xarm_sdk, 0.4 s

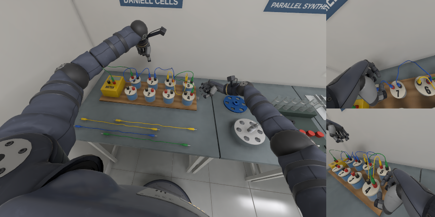R 672 -2 115, -36 66 -66, 88 48 1, 9, tips 18 30 106, 18 64 107, 7 44 74, -10 41 66, -21 39 59. L 711 337 242, 5 -10 -99, -86 -51 0, 9, tips 17 -30 106, 18 -64 108, 7 -44 75, -10 -40 66, -21 -40 59. Base. Camera 120 26 645, 56 21 -80, 35 -94 0
right.set_servo_cartesian([672.0, -1.5, 115.1, 179.5, -48.3, 119.0])
right.set_gripper_position(81)
right.move_thumb(17.8, 29.9, 106.1)
right.move_index(17.7, 64.1, 107.4)
right.move_middle(6.6, 43.9, 73.7)
right.move_ring(-9.8, 40.6, 65.8)
right.move_little(-21.0, 39.4, 59.5)
left.set_servo_cartesian([711.3, 337.4, 242.0, 179.8, -6.3, -59.2])
left.set_gripper_position(81)
left.move_thumb(17.3, -29.8, 106.2)
left.move_index(17.5, -64.1, 108.1)
left.move_middle(6.6, -43.8, 74.5)
left.move_ring(-9.7, -40.1, 65.9)
left.move_little(-21.4, -39.6, 59.4)
base.move(0.0, 0.0, 0.0)

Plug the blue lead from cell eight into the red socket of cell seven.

right.set_servo_cartesian([671.9, -1.5, 115.3, 179.5, -48.3, 119.0])
right.set_gripper_position(82)
right.move_index(18.1, 64.6, 107.3)
right.move_middle(6.6, 43.9, 73.8)
right.move_little(-20.7, 39.5, 59.6)
left.set_servo_cartesian([716.1, 322.5, 243.4, 180.2, 7.0, -70.9])
left.set_gripper_position(82)
left.move_thumb(17.3, -29.6, 106.0)
left.move_index(17.3, -63.5, 107.8)
left.move_middle(6.6, -43.9, 74.7)
left.move_ring(-9.8, -40.6, 66.0)
left.move_little(-21.3, -39.6, 59.5)
